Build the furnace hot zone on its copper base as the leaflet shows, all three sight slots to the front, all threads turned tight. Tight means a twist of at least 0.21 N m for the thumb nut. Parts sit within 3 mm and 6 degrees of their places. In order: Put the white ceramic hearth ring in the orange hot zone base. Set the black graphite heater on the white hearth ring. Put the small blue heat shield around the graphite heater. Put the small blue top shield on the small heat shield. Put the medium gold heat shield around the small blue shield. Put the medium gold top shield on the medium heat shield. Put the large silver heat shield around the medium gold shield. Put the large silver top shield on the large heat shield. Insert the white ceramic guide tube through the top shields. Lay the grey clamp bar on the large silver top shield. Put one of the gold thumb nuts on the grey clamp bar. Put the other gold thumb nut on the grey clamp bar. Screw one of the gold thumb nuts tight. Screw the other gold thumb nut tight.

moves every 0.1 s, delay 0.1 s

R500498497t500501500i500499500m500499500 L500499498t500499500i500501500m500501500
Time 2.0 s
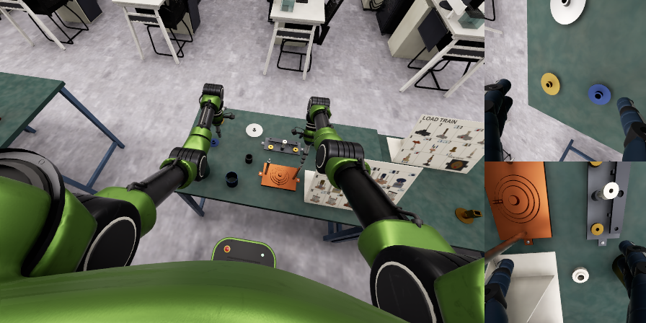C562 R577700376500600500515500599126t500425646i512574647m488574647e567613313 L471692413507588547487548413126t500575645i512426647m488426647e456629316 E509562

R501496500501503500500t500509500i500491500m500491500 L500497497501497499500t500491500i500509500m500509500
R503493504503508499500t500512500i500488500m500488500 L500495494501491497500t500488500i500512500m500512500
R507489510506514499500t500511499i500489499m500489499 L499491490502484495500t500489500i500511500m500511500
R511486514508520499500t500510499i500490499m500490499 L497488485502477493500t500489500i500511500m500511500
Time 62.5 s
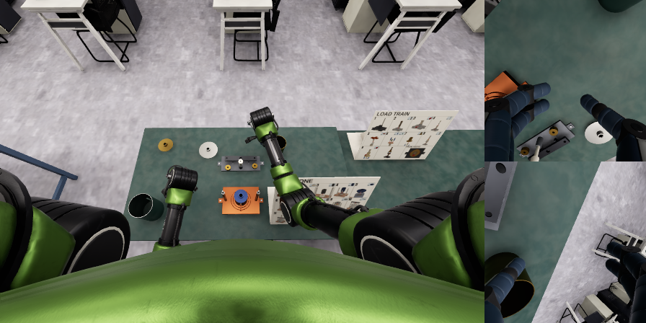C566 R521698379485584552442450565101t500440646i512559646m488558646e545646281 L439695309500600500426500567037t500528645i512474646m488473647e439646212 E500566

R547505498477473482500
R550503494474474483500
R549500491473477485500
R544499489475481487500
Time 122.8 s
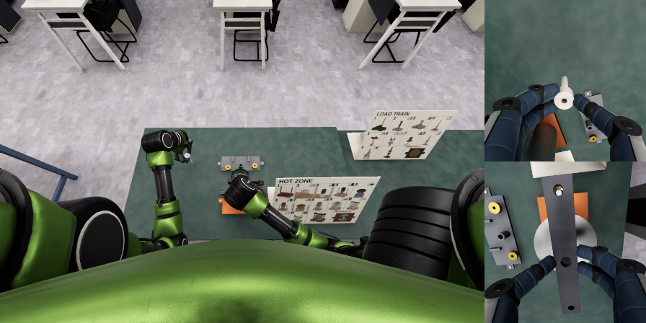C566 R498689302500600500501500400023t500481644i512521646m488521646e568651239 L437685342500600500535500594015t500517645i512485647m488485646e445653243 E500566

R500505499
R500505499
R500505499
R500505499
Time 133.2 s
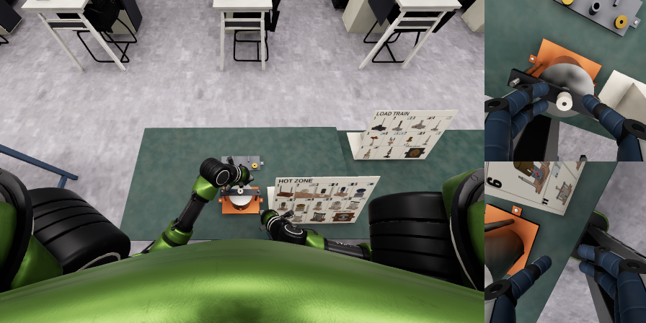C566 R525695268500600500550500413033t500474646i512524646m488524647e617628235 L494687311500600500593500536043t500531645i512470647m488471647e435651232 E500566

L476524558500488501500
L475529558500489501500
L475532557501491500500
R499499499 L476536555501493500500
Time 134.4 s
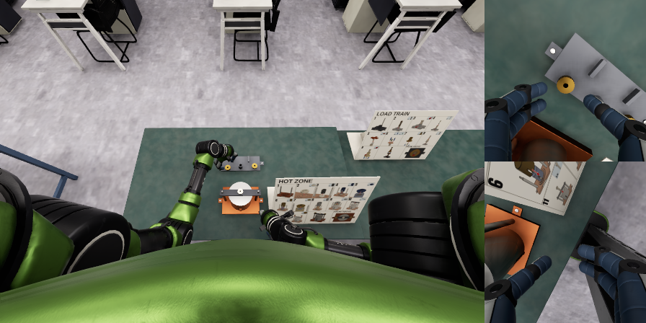C566 R525695268500600500550500413033t500474646i512524646m488524647e617628235 L479722347499600500585501553045t500532645i512470647m488469647e446652255 E500566

hold
hold
hold
L501507499
L502515499
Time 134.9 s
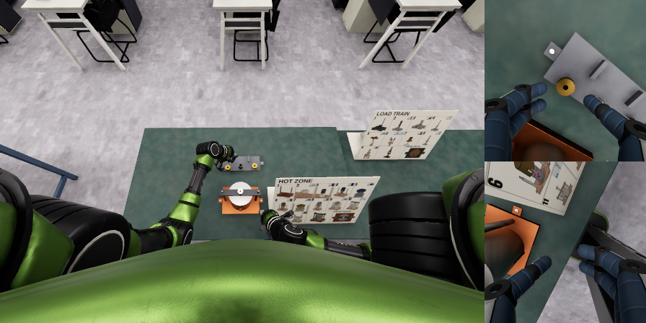C566 R525695268500600500550500413033t500474646i512524646m488524647e617628235 L479723347499600500585501553045t500532645i512470647m488469647e446652255 E500566

L503522499500500499500
L502525500
L501523500
L500518499
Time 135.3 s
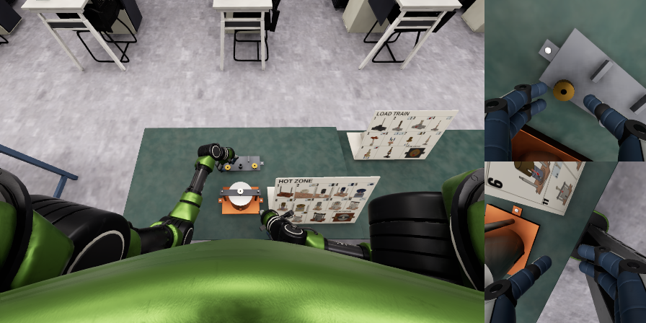C566 R525695268500600500550500413033t500474646i512524646m488524647e617628235 L480730347500600500585500553045t500532645i512470647m488469647e446652257 E500566

L499510499
L499504499
hold
Lt500496500i500505500m500504500
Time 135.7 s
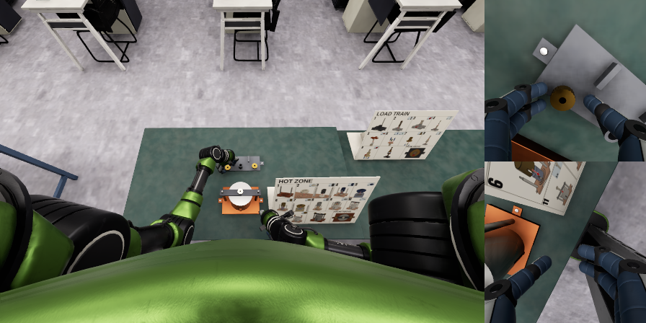C566 R525695268500600500550500413033t500474646i512524646m488524647e617628235 L480734347500600500585500553045t500532645i512470647m488469647e446652258 E500566

Lt500488500i500513500m500512500
Lt500488500i500513500m500512500
Lt500488500i500511500m500512500
Lt500495500i500501499m500505500
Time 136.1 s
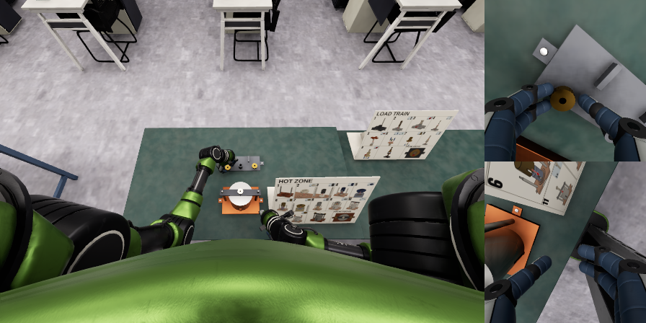C566 R525695268500600500550500413033t500474646i512524646m488524647e617628235 L480734347500600500585500553024t500521646i512480647m488479647e446652258 E500566

Lt500498499i500504498m500502499
Lt500492496i500509496m500506497
Lt500487494i500513496m500510496
Li500511497
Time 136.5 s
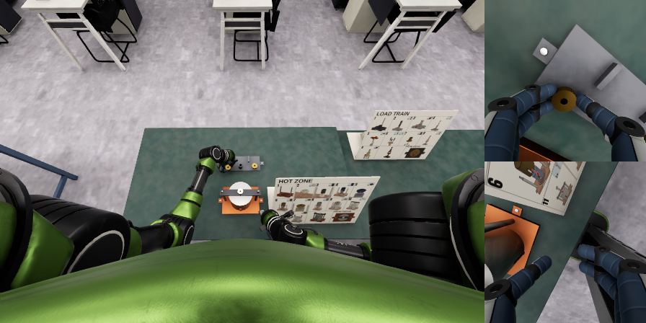C566 R525695268500600500550500413033t500474646i512524646m488524647e617628235 L480734347500600500585500553022t500520645i512481646m488481646e446652258 E500566

Li500511497m500510497
Lt500488496i500512496
hold
hold
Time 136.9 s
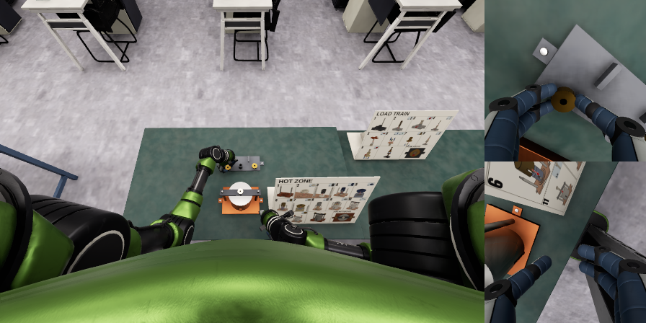C566 R525695268500600500550500413033t500474646i512524646m488524647e617628235 L480734347500600500585500553021t500519645i512481647m488481646e446652258 E500566

L500491499t500487495i500513496m500511496
L500481499
L500469497500501500500m500512496
L499461493
L498454484500502500500
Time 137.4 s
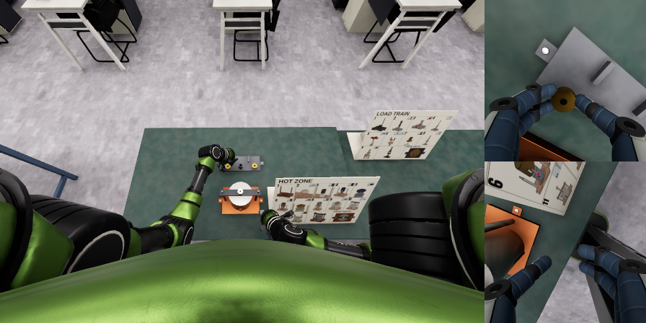C566 R525695268500600500550500413033t500474646i512524646m488524647e617628235 L480729347500600500585500553021t500519645i512482647m488481646e446652256 E500566

L498449476500503500500
L498448466500504500500
L498450460500505500500
L498453454500506500500
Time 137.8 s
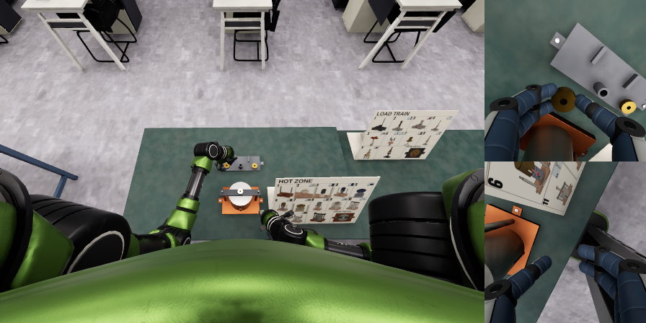C566 R525695268500600500550500413033t500474646i512524646m488524647e617628235 L479711339500600501587499550021t500519645i512482647m488481646e443653244 E500566

L498455452500507500500
L498457450499508500500
L497458450499509500500
L497460450499509500500
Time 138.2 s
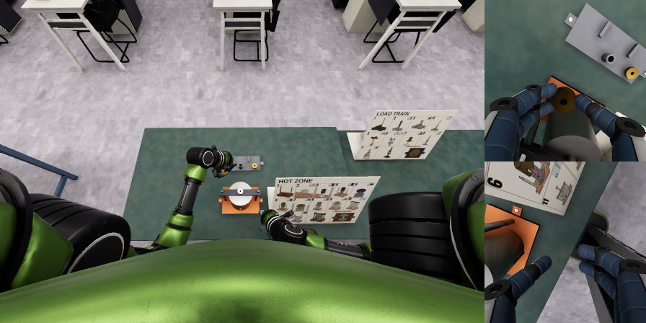C566 R525695268500600500550500413033t500474646i512524646m488524647e617628235 L479695323500600501590499543021t500519645i512482647m488481646e440651231 E500566

L498464452499509500500
L498473456499508500500
L498485462499508500500
L499498473
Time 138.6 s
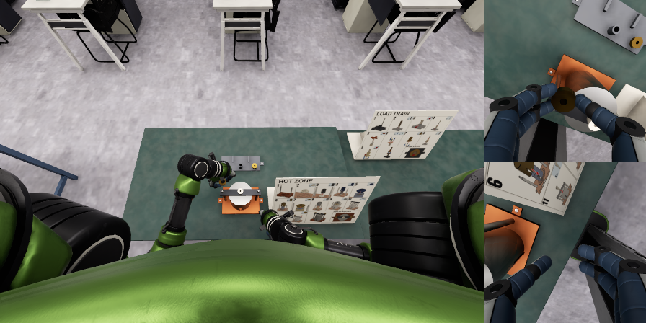C566 R525695268500600500550500413033t500474646i512524646m488524647e617628235 L478684308500600501594500534021t500519645i512482647m488481646e435648221 E500566

L499508484
L499509493500502500500
hold
hold
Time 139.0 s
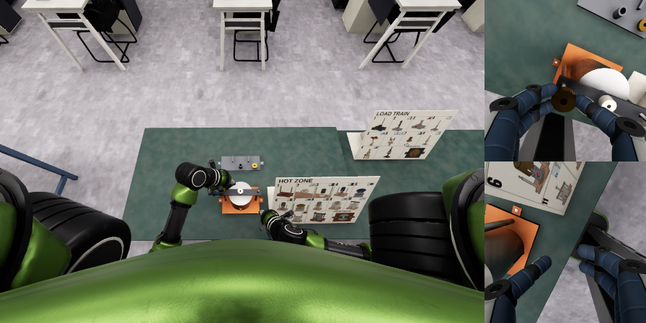C566 R525695268500600500550500413033t500474646i512524646m488524647e617628236 L478686302500600500596500530021t500519645i512482647m488481646e434647217 E500566

L500500500
hold
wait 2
R499499503500502500500t500496500i500504501m500504500
R499498507500505500500t500494500i500507501m500507500
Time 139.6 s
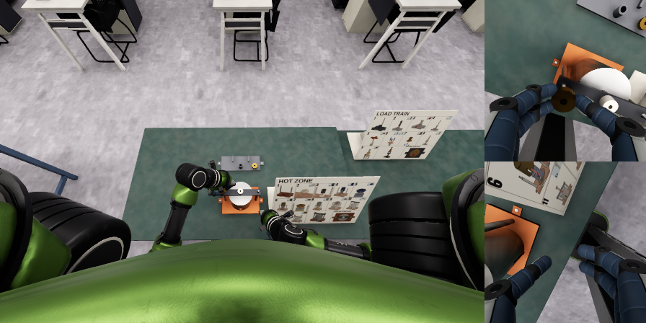C566 R525695268500600500549500413034t500473646i512525646m488525647e617628235 L478686302500600500596500529021t500519645i512482647m488481646e434647217 E500566

R498496513500510500500m500506500
R497494517500513500500i500504500
R496492523500517500500
R496491529500520500500
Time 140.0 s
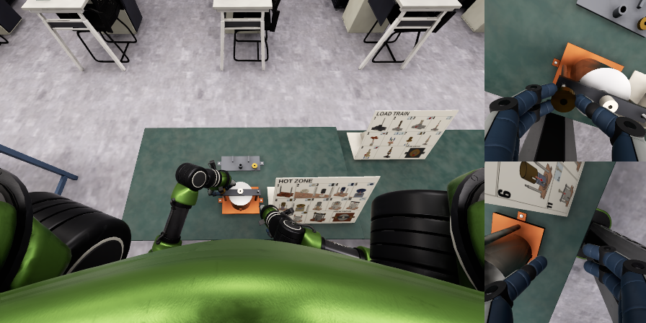C566 R524694272500600500539500408045t500468646i512531647m488531647e613630229 L478686302500600500596500529021t500519645i512482647m488481646e434647217 E500566

R496489534500522500500
R496489537500523500500
R496488538500524500500
R496489539500524500500
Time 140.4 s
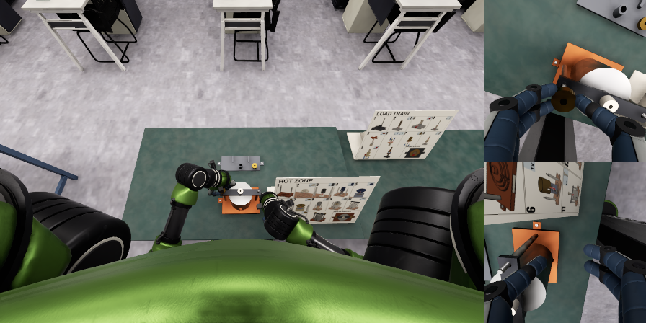C566 R523690285500600499511499401046t500468646i512531647m488531647e596638220 L478686302500600500596500529021t500519645i512482647m488481646e434647217 E500566

R496489541501524499500
R496490542501524499500
R496490543501524499500
R495491543500524500500
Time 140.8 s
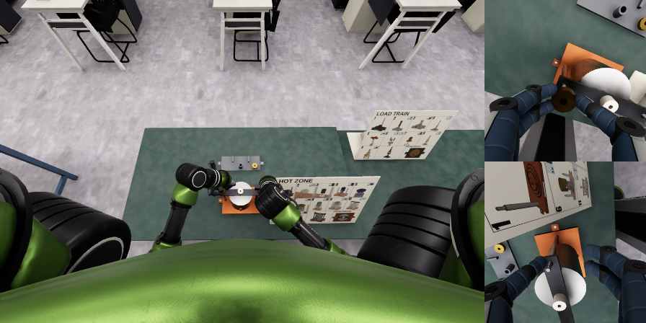C566 R522686299500600500483500401046t500468646i512531647m488531647e580646224 L478686302500600500596500529021t500519645i512482647m488481646e434647217 E500566

R495493544500524500500
R495494545500524499500
R495497546500524499500
R495499546500524499500
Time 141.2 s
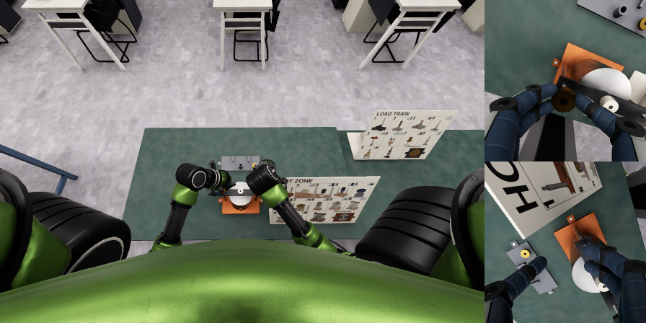C566 R520685312500600499460499409046t500468646i512531647m488531647e569650231 L478686302500600500596500529021t500519645i512482647m488481646e434647217 E500566

R495504548501524500500
R495509548501524500500
R496518547501524499500
R496527545500524499500
